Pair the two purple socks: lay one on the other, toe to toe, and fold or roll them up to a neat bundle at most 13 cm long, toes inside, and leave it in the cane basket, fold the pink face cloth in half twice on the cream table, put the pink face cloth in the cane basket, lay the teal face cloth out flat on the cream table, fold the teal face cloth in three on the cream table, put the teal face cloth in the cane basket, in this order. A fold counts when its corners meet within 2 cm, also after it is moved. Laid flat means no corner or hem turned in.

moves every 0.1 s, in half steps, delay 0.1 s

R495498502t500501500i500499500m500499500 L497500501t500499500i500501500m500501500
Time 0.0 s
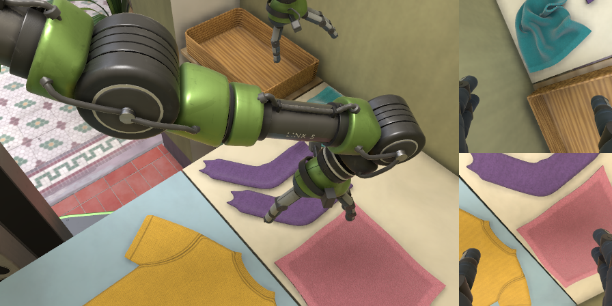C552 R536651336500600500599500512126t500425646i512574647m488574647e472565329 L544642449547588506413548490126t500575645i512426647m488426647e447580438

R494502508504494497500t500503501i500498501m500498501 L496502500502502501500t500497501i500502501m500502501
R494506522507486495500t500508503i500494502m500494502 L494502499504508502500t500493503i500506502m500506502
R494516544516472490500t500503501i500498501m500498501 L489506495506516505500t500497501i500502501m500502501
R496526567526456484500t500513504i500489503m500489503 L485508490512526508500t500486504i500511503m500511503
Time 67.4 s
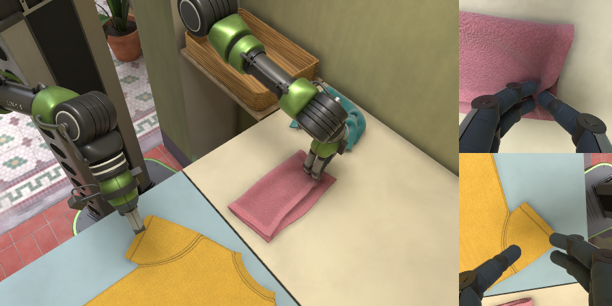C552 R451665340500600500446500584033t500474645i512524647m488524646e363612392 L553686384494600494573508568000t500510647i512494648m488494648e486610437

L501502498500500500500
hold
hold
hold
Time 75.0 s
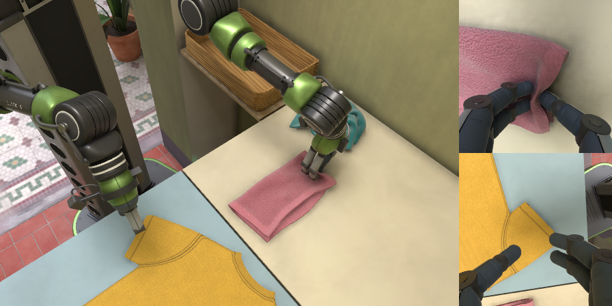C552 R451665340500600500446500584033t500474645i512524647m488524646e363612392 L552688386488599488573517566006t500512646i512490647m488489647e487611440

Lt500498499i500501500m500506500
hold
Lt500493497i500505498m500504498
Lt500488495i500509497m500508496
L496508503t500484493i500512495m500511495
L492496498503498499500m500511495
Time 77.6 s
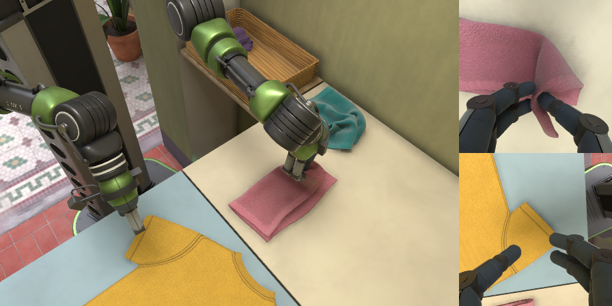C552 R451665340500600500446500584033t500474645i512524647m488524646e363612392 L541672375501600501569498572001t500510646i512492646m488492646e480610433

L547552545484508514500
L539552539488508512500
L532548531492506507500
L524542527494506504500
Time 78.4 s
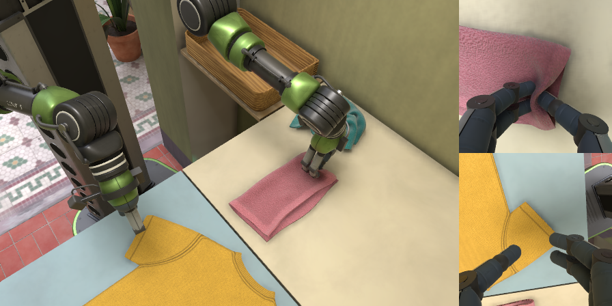C552 R451665340500600500446500584033t500474645i512524647m488524646e363612392 L552687386490599491574514566001t500510645i512492647m488492646e486611440

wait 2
L501500503t500489495i500508496m500506497
L501498503t500502498i500496499m500495499
L503496504499500502500t500516500i500483500m500482500
Lt500521500i500479500m500479500
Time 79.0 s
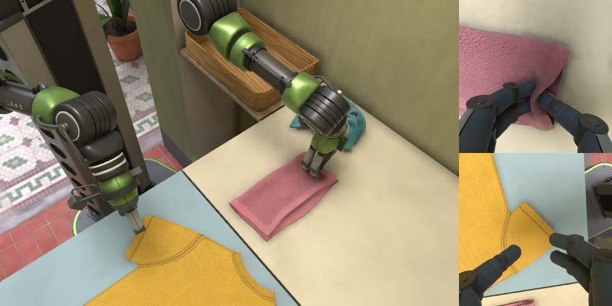C552 R451665340500600500446500584033t500474645i512524647m488524646e363612392 L552687386490599491574514566002t500510645i512491646m488491646e486611440

L504496502t500520501i500481501m500481501
L504496502500502500500t500511500i500490500m500490500
Lt500504500m500496500
L503498504
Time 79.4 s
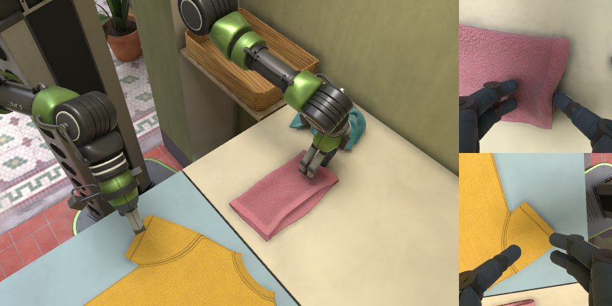C552 R451665340500600500446500584033t500474645i512524647m488524646e363612392 L553686387489599490574515566042t500530645i512471647m488471646e486611440

hold
L503500504497500501500
hold
L503502504
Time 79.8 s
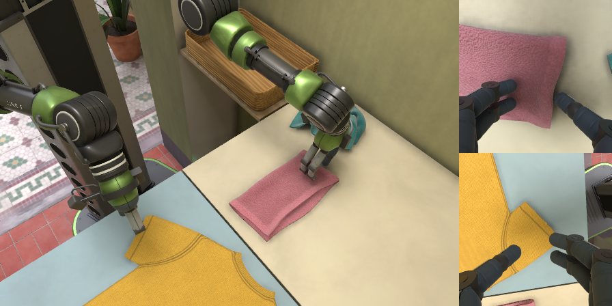C552 R451665340500600500446500584033t500474645i512524647m488524646e363612392 L554685387489599490574515566044t500531645i512470647m488470646e487611440

L504502502500502500500
hold
hold
L499500502
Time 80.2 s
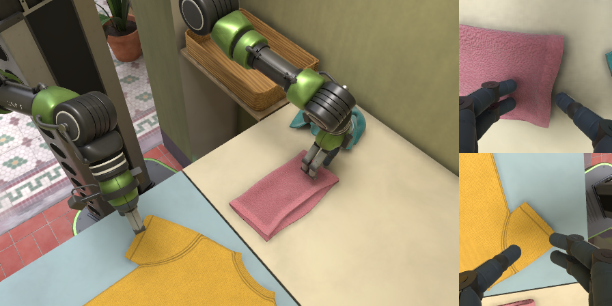C552 R451665340500600500446500584033t500474645i512524647m488524646e363612392 L554686387488599490574515565044t500531645i512470647m488470646e487611440

hold
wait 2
L499508502
L500514500
L500518500
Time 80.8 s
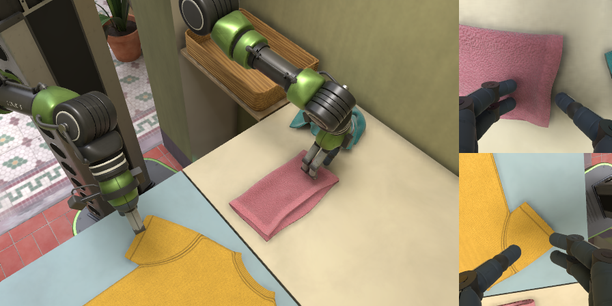C552 R451665340500600500446500584033t500474645i512524647m488524646e363612392 L554686387488599490575515565044t500531645i512470647m488470646e487611440

L498516499
L497512501
hold
hold
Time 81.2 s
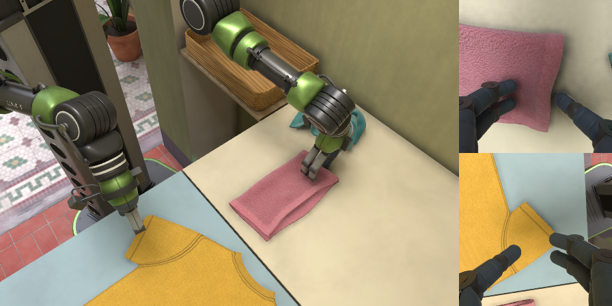C552 R451665340500600500446500584033t500474645i512524647m488524646e363612392 L554688387489599490575515565044t500531645i512470647m488470646e487611440

hold
Lt500496500i500505500m500504500
L495506497
L493506496499500502500m500504500
L491506496t500496500i500505500m500504500
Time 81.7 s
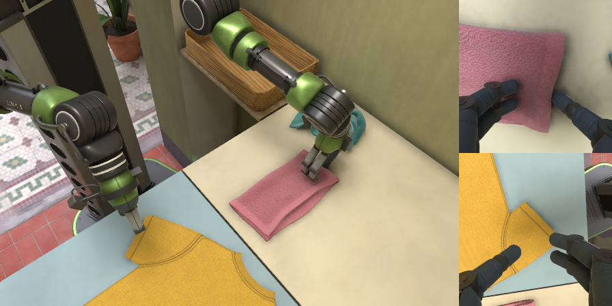C552 R451665340500600500446500584033t500474645i512524647m488524646e363612392 L554688387489599490575515565038t500529645i512474647m488473646e487611440

L491506496t500496500i500505500m500504500
L489508495i500505500m500504500
L489508495t500496500i500505500m500504500
L491508496i500505500m500504500
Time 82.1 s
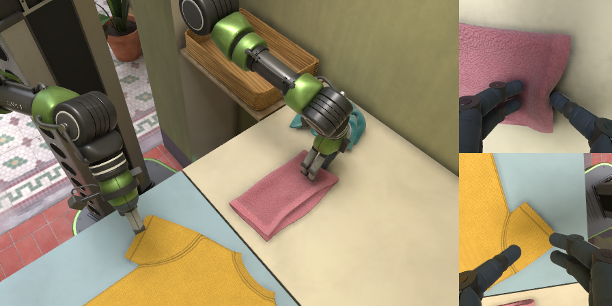C552 R451665340500600500446500584033t500474645i512524647m488524646e363612392 L553688386489599490575515565030t500525645i512479646m488477646e487611439

L490508497t500497500i500505500m500504500
L491508496t500497501i500505500m500504501
L491508496t500497501i500505500m500504501
L491508496t500497501i500505500m500504501
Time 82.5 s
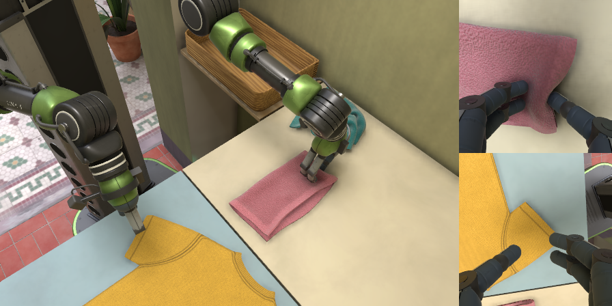C552 R451665340500600500446500584033t500474645i512524647m488524646e363612392 L552688385489599490575515565022t500522645i512484646m488482646e487611439

L490508497t500496500i500505500m500505500
L490508497t500495500i500505500m500505500
L490508497t500495500i500505500m500505500
L494508499t500495500i500505500m500505500
